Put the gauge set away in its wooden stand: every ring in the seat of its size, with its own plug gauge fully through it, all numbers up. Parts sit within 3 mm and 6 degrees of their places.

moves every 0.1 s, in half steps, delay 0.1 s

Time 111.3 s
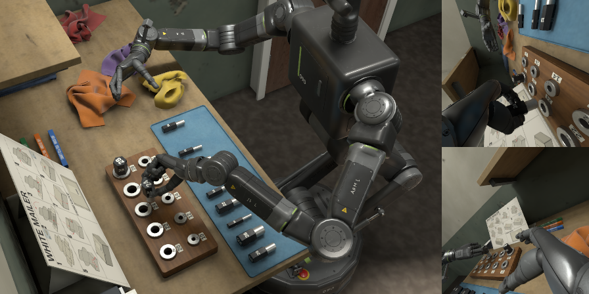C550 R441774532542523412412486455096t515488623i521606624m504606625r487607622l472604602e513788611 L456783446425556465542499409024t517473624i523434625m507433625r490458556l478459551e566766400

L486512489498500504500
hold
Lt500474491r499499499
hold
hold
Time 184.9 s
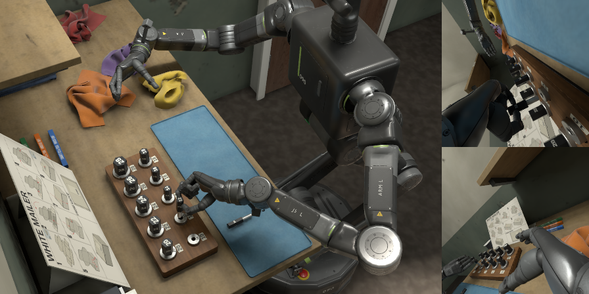C550 R441774532542523412412486455096t515488623i521606624m504606625r487607622l472604602e513788611 L476784436415531458543497410006t518468607i518439607m506455563r490457556l478458550e590757390

hold
L502500501
L501502498503500499500t500491496r500499500
L501506498505500498500
L501506498
L502510501
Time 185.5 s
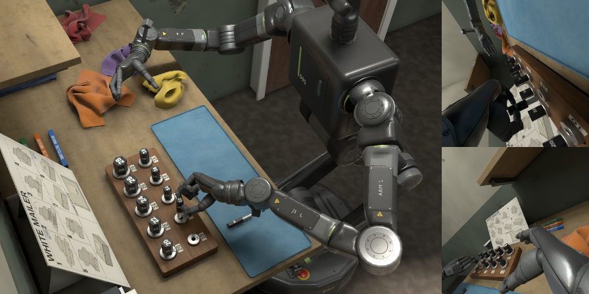C550 R441774532542523412412486455096t515488623i521606624m504606625r487607622l472604602e513788611 L476785436415533459543499410006t518468607i518439607m506455563r490457556l478458550e591757390

L502510501
L504510502
L502510501
L503514499
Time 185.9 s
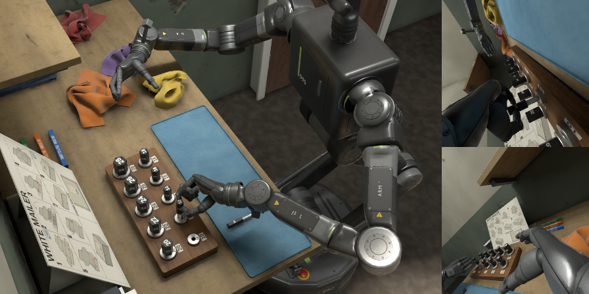C550 R441774532542523412412486455096t515488623i521606624m504606625r487607622l472604602e513788611 L476786436415533459543499410006t517468607i518439607m506455563r490457556l478458550e591758390

L501518498
L501496498
hold
hold
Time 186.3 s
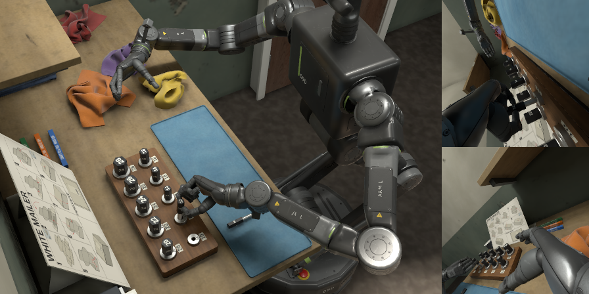C550 R441774532542523412412486455096t515488623i521606624m504606625r487607622l472604602e513788611 L476787436415533459543499410006t516467607i518439607m506455563r490457556l478458550e591758390

hold
hold
hold
L502496501496500505500
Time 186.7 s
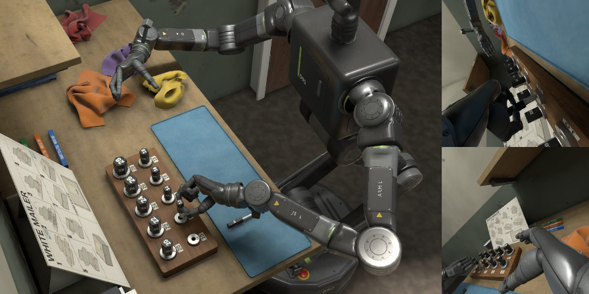C550 R441774532542523412412486455096t515488623i521606624m504606625r487607622l472604602e513788611 L476787436415533459543499410005t517467607i518439607m506455563r490457556l478458550e591758390

L502494501490500506500
L502492501488500507500
L502492501489500508500
L502494501493500505500
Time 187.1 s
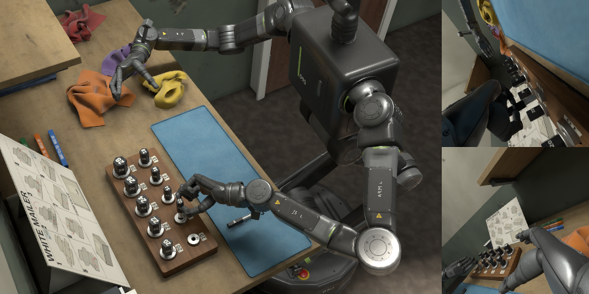C550 R441774532542523412412486455096t515488623i521606624m504606625r487607622l472604602e513788611 L476786436413526457543495410005t517467607i518439607m506455563r490457556l478458550e591760391

hold
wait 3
L503500499
L503504499
L503506499
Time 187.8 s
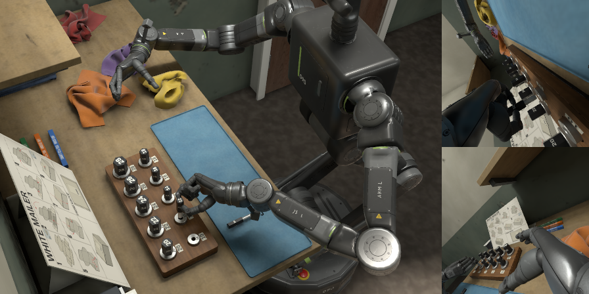C550 R441774532542523412412486455096t515488623i521606624m504606625r487607622l472604602e513788611 L476786436413525457543494410005t517467607i518439607m506455563r490457556l478458550e591761391

L502506501
L502506501
L502508501
L503510499503500499500
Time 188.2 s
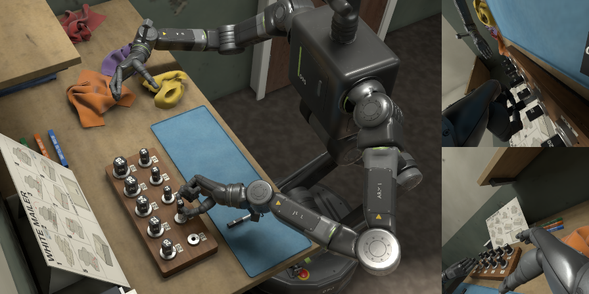C550 R441774532542523412412486455096t515488623i521606624m504606625r487607622l472604602e513788611 L476787436413525457543494410005t517467607i518439607m506455563r490457556l478458550e592762391

L501510498
L501510498502500496500
L502510501
L502510501502500496500
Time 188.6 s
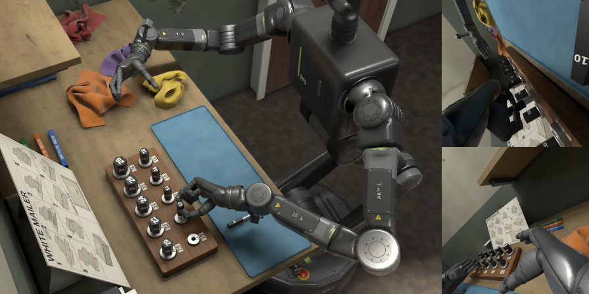C550 R441774532542523412412486455096t515488623i521606624m504606625r487607622l472604602e513788611 L476790436414527457543494410005t517467607i518439607m506455563r490457556l478458550e591762392

L502510501503500495500
L501508498503500495500
L503508499502500496500
L502510501502500496500
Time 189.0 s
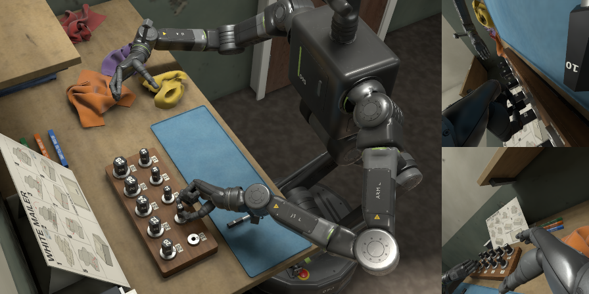C550 R441774532542523412412486455096t515488623i521606624m504606625r487607622l472604602e513788611 L476792436415530457543494410005t517467607i518439607m506455563r490457556l478458550e591762392

L502510501502500496500
L502508501502500496500
hold
hold
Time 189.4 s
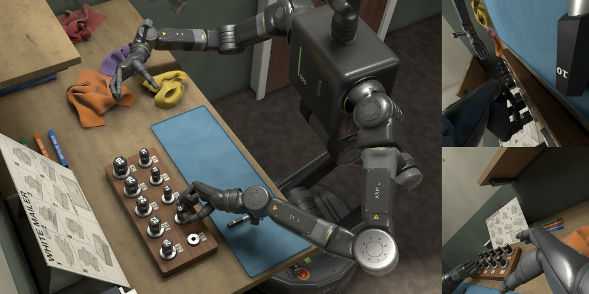C550 R441774532542523412412486455096t515488623i521606624m504606625r487607622l472604602e513788611 L476795436415532458543494410005t517467606i518439607m506455563r490457556l478458550e591762392

L502498501500498500500t501493496i501506498
L502498501500496500500t500497498i500503499
L502498501500494500500t500501500i500499500
L502498501500494500500t500502500
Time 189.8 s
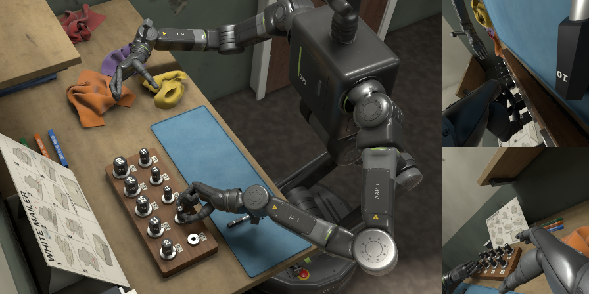C550 R441774532542523412412486455096t515488623i521606624m504606625r487607622l472604602e513788611 L476795436416532456544494411005t517467606i518439608m506455563r490457556l478458550e590763392

L502498501500494500500t500503501i500498500
L504496500t500503501i500497500
L512486503501498498500t500505500i499495500m500500501
L521474508503498495500t500506501i499494500m500501505r500501502l500501501
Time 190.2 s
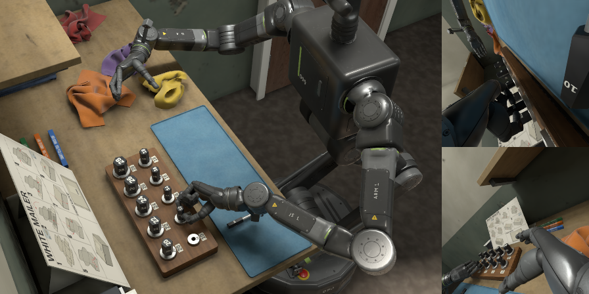C550 R441774532542523412412486455096t515488623i521606624m504606625r487607622l472604602e513788611 L477794436418532454547494412010t517470607i518436608m506455563r490457556l478458550e590764392

L527462513510498485500t500505500m500500506r500502506l501502505
L530456517518498473500t500502500m500500506r500502504l501503505
L529452514523498462500m500500505r500502507l501501506
L530454512526498457500m500501505
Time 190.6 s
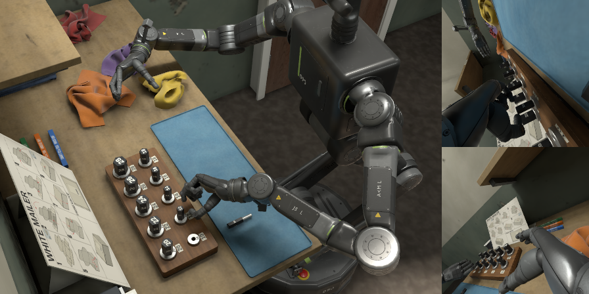C550 R441774532542523412412486455096t515488623i521606624m504606625r487607622l472604602e513788611 L482788439423546456548495412017t517475607i517431608m506455569r490459560l478461555e589753389

L535460506527498453500r500501505l500500503
L539470501527498453500r500500502
L541482498527498453500l500500502
L543494494529498454500m500500501r500500501
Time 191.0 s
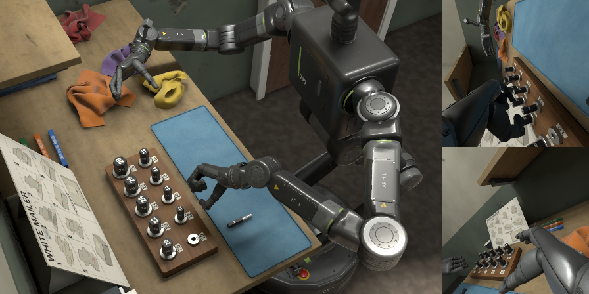C550 R441774532542523412412486455096t515488623i521606624m504606625r487607622l472604602e513788611 L489782440442574465548496412017t517475607i517431608m506456573r490460565l478461558e588742387

L541506493530498452500
L539516492530496452500
L534524494527498453500
L532530493527498453500e486500502
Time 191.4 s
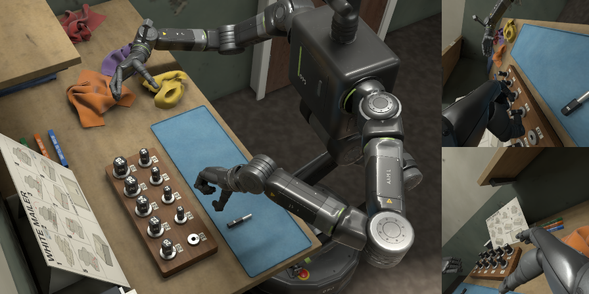C550 R441774532542523412412486455096t515488623i521606624m504606625r487607622l472604602e513788611 L498785439470593481548498413017t517475607i517431608m506456574r490460566l478461560e588739386

L529532494527498453500
L529532494527496453500
L529534494529498454500
L528538493528498456500
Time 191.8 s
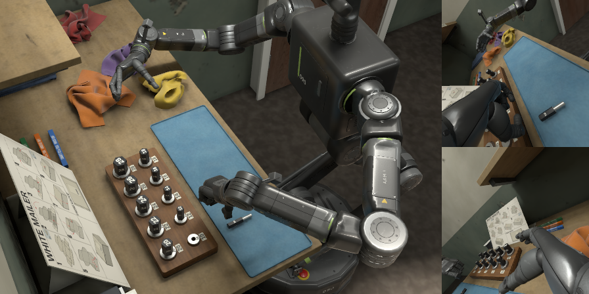C550 R441774532542523412412486455096t515488623i521606624m504606625r487607622l472604602e513788611 L505792439501600499549499413017t517475607i517431608m506456574r490460566l478461560e584741387

L526540493525498459500
L527540495520498463500
L527538495515498474500
L524532496508498484500
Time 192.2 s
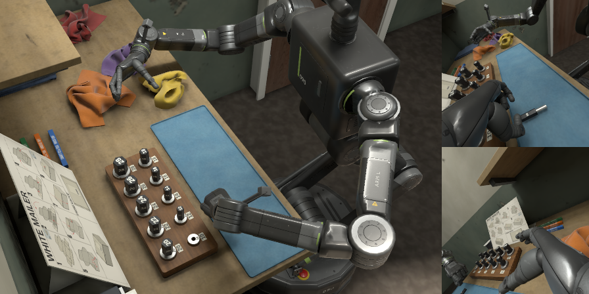C550 R441774532542523412412486455096t515488623i521606624m504606625r487607622l472604602e513788611 L511799438528595516550500413017t517475607i517431608m506456574r490460566l478461560e581746389

L514520498504500493500
L507506499
hold
hold
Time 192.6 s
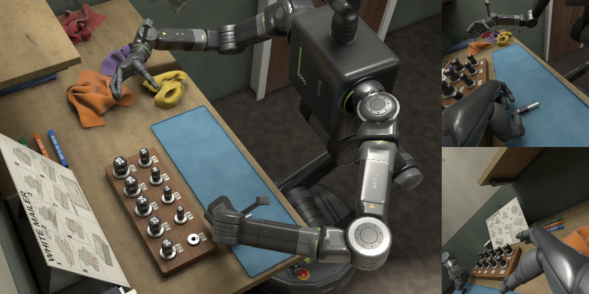C550 R441774532542523412412486455096t515488623i521606624m504606625r487607622l472604602e513788611 L514803438533593519550500413017t517475607i517431608m506456574r490460566l478461560e581747389

L502514501500498500500t500497500i500502500
L502528501t500497499i500503499m500500499r500500499l501500499e499504502
L502534501t500498500i500502500m500501500r500499500l501500500
L500526500t500499499
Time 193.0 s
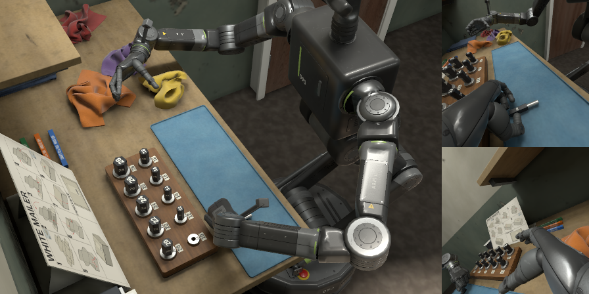C550 R441774532542523412412486455096t515488623i521606624m504606625r487607622l472604602e513788611 L513807438532593519551500414013t517473606i517433607m506456574r490460566l479461559e581748389

L502518501t501496499i501504499m500500498r500500498l500500499
Lt500501500i500501500m500499500r500501500l500501500
Lt500498499i500504499m500500499r500500499l500500499
Lt500501501i500500501m500500502r500500501l500500501
Lt500498500i500502500m500500501r500499500l501500500
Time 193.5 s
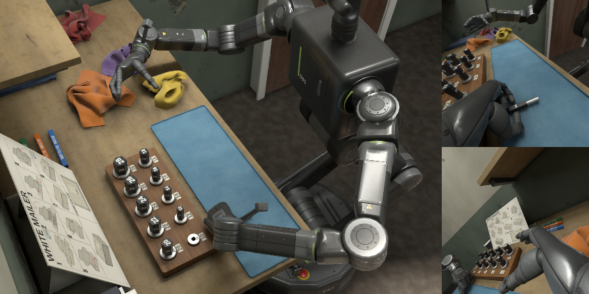C550 R441774532542523412412486455096t515488623i521606624m504606625r487607622l472604602e513788611 L513810438533593519551500414010t517471606i518436607m506457574r490460565l479461559e581749389

Lt500497501i500503501r500500501l500500501
Lt500496500i500505500
Lt500496500
Li500505500
Lt500498500i500501500
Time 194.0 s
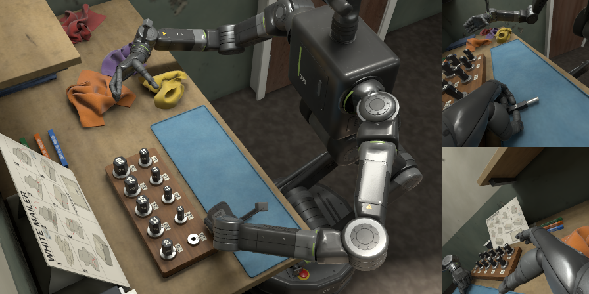C550 R441774532542523412412486455096t515488623i521606624m504606625r487607622l472604602e513788611 L513810438532593519551500414004t517467607i518440608m506456574r490460566l478461560e581749389

Lt501500499i501502499r500500499l500500499
Lt501498498i501504497m500500497r500500497l501500498
Ll501500497
Lt500495498i500505498m500500497r500500497
Li501506498m500500497r500500497l501500497
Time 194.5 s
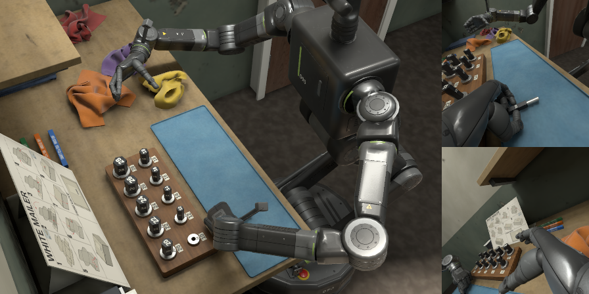C550 R441774532542523412412486455096t515488623i521606624m504606625r487607622l472604602e513788611 L513810438532593519551500414004t518467606i518440607m506456572r490460564l479461557e581749389

L502490501498500504500t500497499i501504499m500500497r500500497
L500476500496500507500m500500497r500500497l500500498
L498460499494500513500m500500497r500499497l500500498
L495446497489500519500m500500497
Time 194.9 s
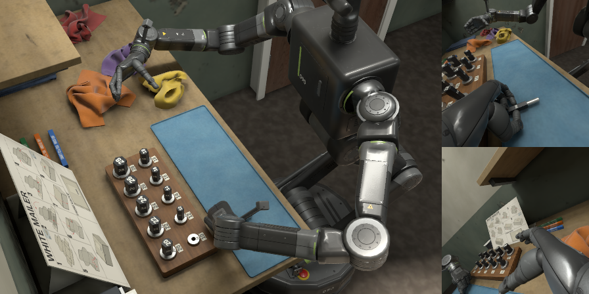C550 R441774532542523412412486455096t515488623i521606624m504606625r487607622l472604602e513788611 L513807438530594518551500414004t518467607i519441608m507456568r490460560l479461555e582748389

L490438493484502528500t500496498i500504498m500500497l500499498
L485436490481502535500t501495497i501505497r500499498
L481438489478504540500t501494497i501506497m500499498
L478442487477504542500t501493496i501507496m500499498l500499499
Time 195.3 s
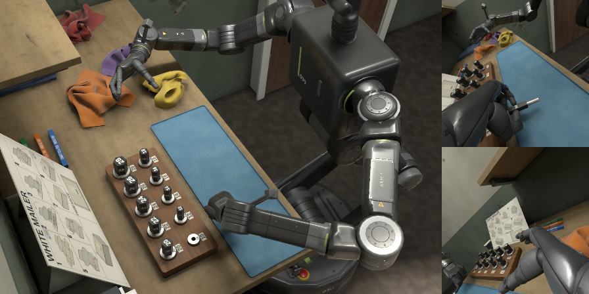C550 R441774532542523412412486455096t515488623i521606624m504606625r487607622l472604602e513788611 L510796436510599506550500413004t518467607i518441608m507456565r490459558l479460553e588742387

L477448484477504542500i501508496r499499499l500499499e532476493
L477454484477502542500t501492495l500499499e531480495
L477460484477502542500l500499499e531482495
L477466484477502542500r500499499
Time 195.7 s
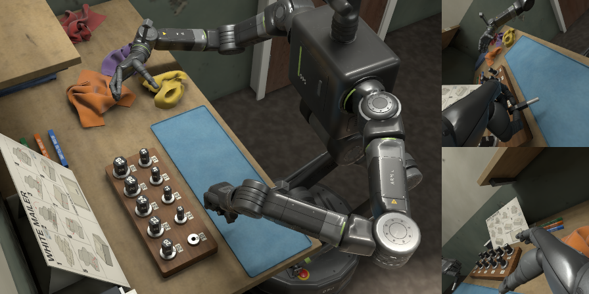C550 R441774532542523412412486455096t515488623i521606624m504606625r487607622l472604602e513788611 L504786432481598490548500412004t518467606i518441608m507455563r490458557l478459552e594738386

L477470484477504542500i502509495
L478472485477504542500
L481480484477504542500
L481486484477502542500
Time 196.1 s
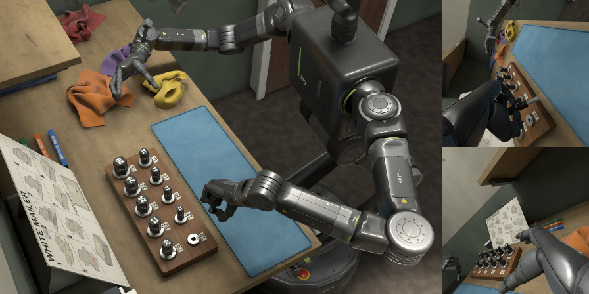C550 R441774532542523412412486455096t515488623i521606624m504606625r487607622l472604602e513788611 L498780428454586476546500411004t518467606i518441608m507455563r490457556l478458551e600738386

L481490484477502542500
L482494487477502542500
L484500488476504544500
L486506489476504544500
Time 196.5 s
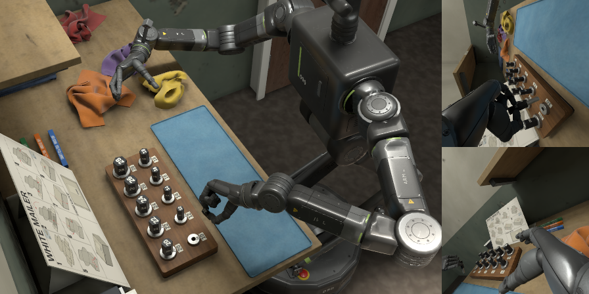C550 R441774532542523412412486455096t515488623i521606624m504606625r487607622l472604602e513788611 L493778424432564465545499411004t518467606i519441608m507455563r490457556l478458551e605740386

L486514489478504540500
L483518489480502537500
L479522488483502530500
L478524485488502521500
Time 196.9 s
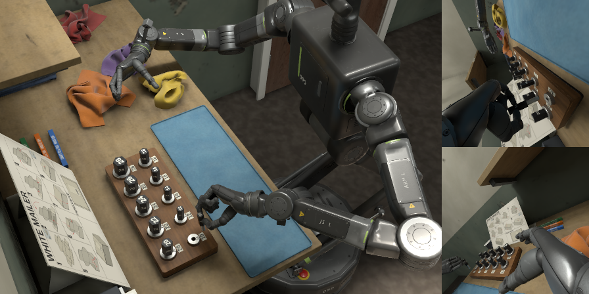C550 R441774532542523412412486455096t515488623i521606624m504606625r487607622l472604602e513788611 L489781422417539460543498410003t518467606i519441608m507455563r490457556l478458551e608747387

L482520487
L490510493497500505500
hold
Lt499493497
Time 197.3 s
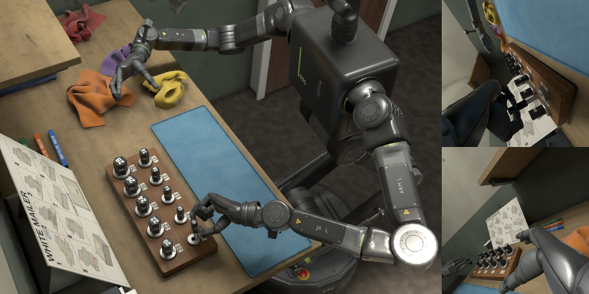C550 R441774532542523412412486455096t515488623i521606624m504606625r487607622l472604602e513788611 L486784420414531459542498409003t519467606i519441608m507455563r490457556l478458551e607752388

L502496501
hold
hold
hold
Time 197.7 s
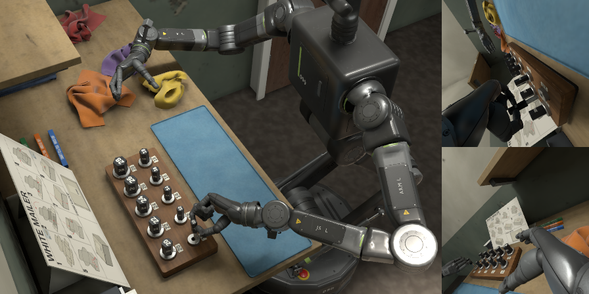C550 R441774532542523412412486455096t515488623i521606624m504606625r487607622l472604602e513788611 L486784420414531459543497410003t518467606i519441608m507455563r490457556l478458551e607752388

L499496502
hold
hold
hold
L502500501498500504500
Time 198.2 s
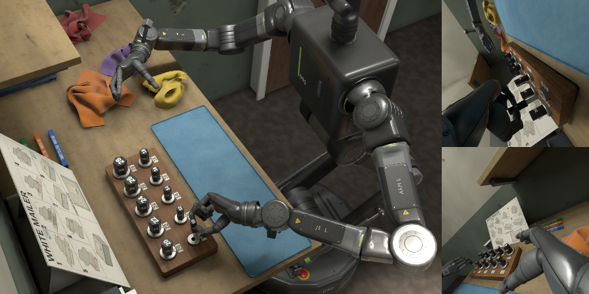C550 R441774532542523412412486455096t515488623i521606624m504606625r487607622l472604602e513788611 L485784420414531459543497410003t518467606i519441608m507455563r490457556l478458551e607752388

L502502501496500509500
L502508501495500511500
L502510501
L500510500
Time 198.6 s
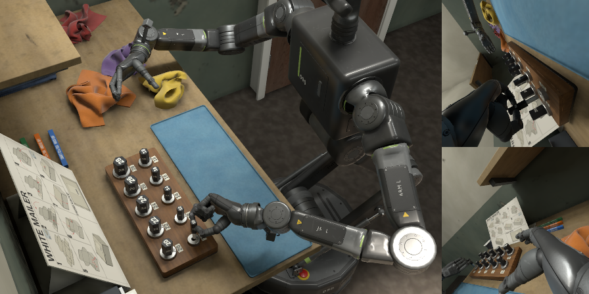C550 R441774532542523412412486455096t515488623i521606624m504606625r487607622l472604602e513788611 L485785420413525458543497410003t518467606i519441608m507455563r490457556l478458551e608757390

L501510498
L501510498
L502510501
L502510501501500498500
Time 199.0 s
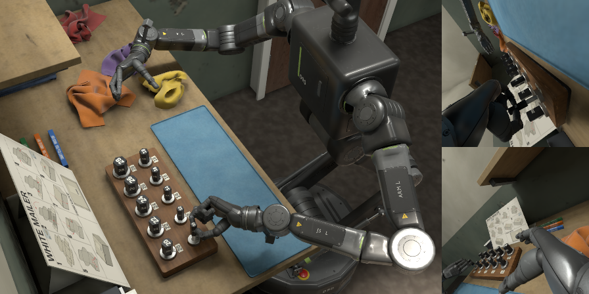C550 R441774532542523412412486455096t515488623i521606624m504606625r487607622l472604602e513788611 L485787420413525458543497410003t518467606i519441608m507455563r490457556l478458551e608758390

L502510501502500496500
L500510500502500496500
L502510501502500496500
L502510501503500495500
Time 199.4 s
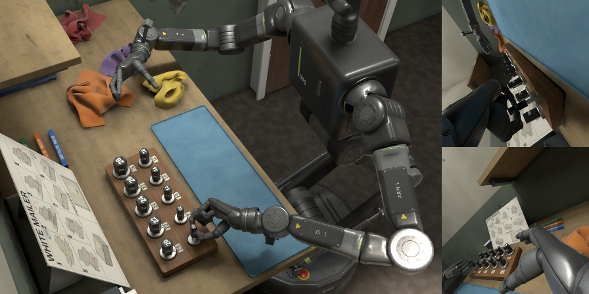C550 R441774532542523412412486455096t515488623i521606624m504606625r487607622l472604602e513788611 L485790420413527458543497410003t518467606i519441608m507455563r490457556l478458551e608759390

L502508501503500495500
L500508500503500495500
L502512501
L502510501502500496500
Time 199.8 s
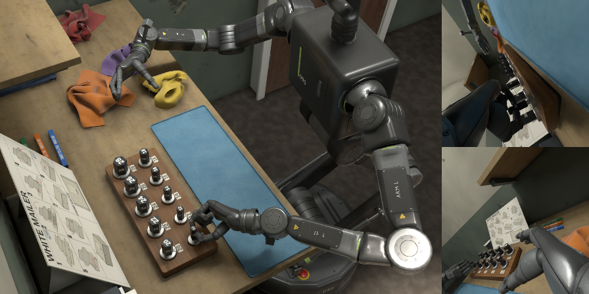C550 R441774532542523412412486455096t515488623i521606624m504606625r487607622l472604602e513788611 L485792420414531459543497410003t518467606i519441608m507455563r490457556l478458551e607758390

L502508501502500496500
L502502501
hold
hold
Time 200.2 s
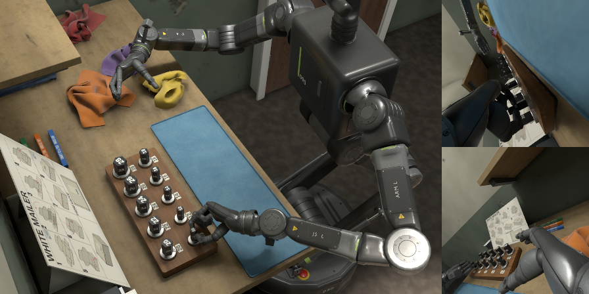C550 R441774532542523412412486455096t515488623i521606624m504606625r487607622l472604602e513788611 L485794420415532459543498410003t518467606i519441608m507455563r490457556l478458551e606758390

L503498499500498500500t500496498i501505497
L502498501500496500500t500499500i500501500
L502498501500494500500t500501500i500499500
Lt500502500i500498500
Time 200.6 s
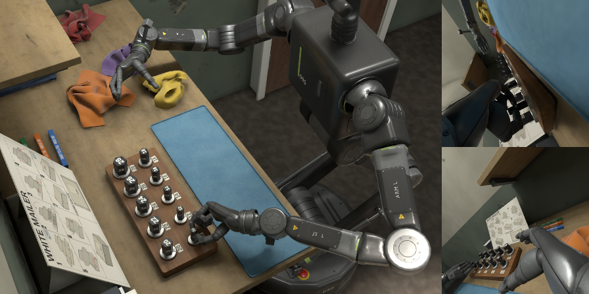C550 R441774532542523412412486455096t515488623i521606624m504606625r487607622l472604602e513788611 L485794420416532457545498411004t518467607i518441608m507455563r490457556l478458551e606759390

L500498500500494500500t500503501i500497500
L502498501t500503500i500497500
L507490504500496500500t500507500i499492500m500501504r500502502l500501501
L516480508t499511500i498487499m500500506r500503504l501502505
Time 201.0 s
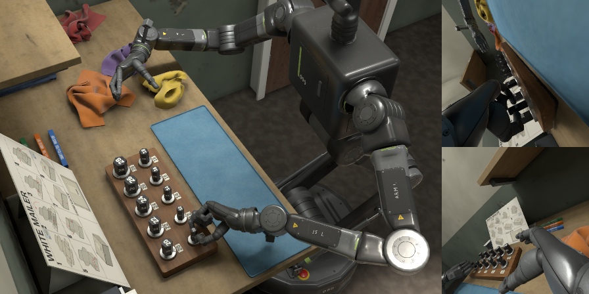C550 R441774532542523412412486455096t515488623i521606624m504606625r487607622l472604602e513788611 L486793420417532455547498412010t518471607i518437608m507456564r490458556l478458551e607760391

L529464514501500498500t497515503i497484501m500500506r500502506l500501503
L538452518504500493500t497515510i498483510m500500506l501502505
L541440520509500486500t497514513i498486513m500501505r500500503l501501504
L539436521515500478500m500501504r500500502l501501504
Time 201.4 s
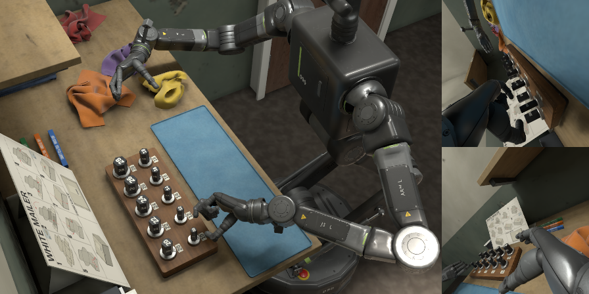C550 R441774532542523412412486455096t515488623i521606624m504606625r487607622l472604602e513788611 L492785423419537455547498412038t515489616i515415617m507456572r490460562l479461557e610751388

L533430518519500474500t498504505r500500502l500500502
L527428518520500472500t500501501r500500502l500500502
L523432516519500474500i500500501r500500502
L522436515519500476500t502501500r500500502
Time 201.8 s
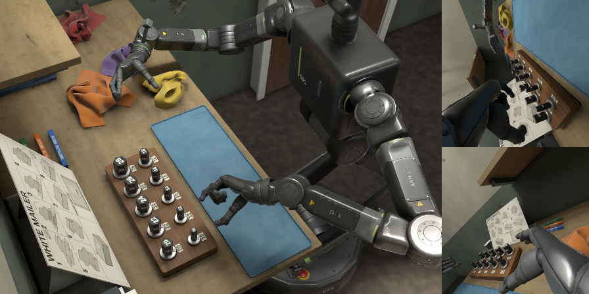C550 R441774532542523412412486455096t515488623i521606624m504606625r487607622l472604602e513788611 L498772427427556461548501412044t514493621i515412621m507457574r490460565l479461560e611740387

L516448512514500480500
L511464510511500486500
L505482504506500492500
hold
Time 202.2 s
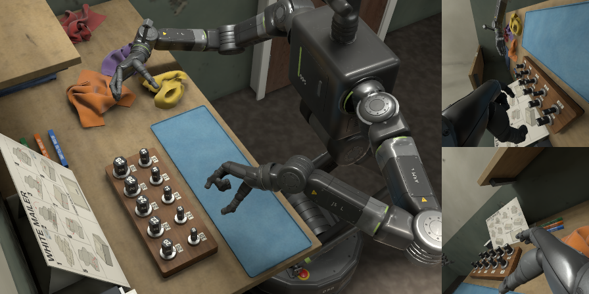C550 R441774532542523412412486455096t515488623i521606624m504606625r487607622l472604602e513788611 L501765429433566466548502412045t515494621i515412622m507457574r490460566l479461560e610737386

L500498500
hold
L502498501
hold
